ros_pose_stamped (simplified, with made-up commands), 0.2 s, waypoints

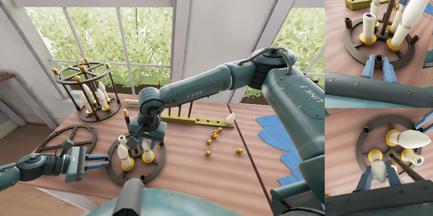R 369 -12 116, 6 13 -99, 39 91 14, 33. L 382 163 33, 16 -85 -50, -98 -18 0, 20. Base. Camera 112 -18 514, 74 -16 -66, -21 -98 0
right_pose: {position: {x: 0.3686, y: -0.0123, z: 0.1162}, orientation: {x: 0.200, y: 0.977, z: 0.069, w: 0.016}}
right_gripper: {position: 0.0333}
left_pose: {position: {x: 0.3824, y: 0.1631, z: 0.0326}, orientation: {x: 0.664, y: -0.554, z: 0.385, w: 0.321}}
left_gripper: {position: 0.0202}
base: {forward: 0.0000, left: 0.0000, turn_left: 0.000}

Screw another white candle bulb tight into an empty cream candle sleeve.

right_pose: {position: {x: 0.3670, y: -0.0116, z: 0.1162}, orientation: {x: 0.411, y: 0.909, z: 0.063, w: 0.030}}
right_gripper: {position: 0.0273}
left_pose: {position: {x: 0.3827, y: 0.1632, z: 0.0326}, orientation: {x: 0.665, y: -0.553, z: 0.386, w: 0.320}}
left_gripper: {position: 0.0156}
base: {forward: 0.0001, left: 0.0000, turn_left: 0.000}
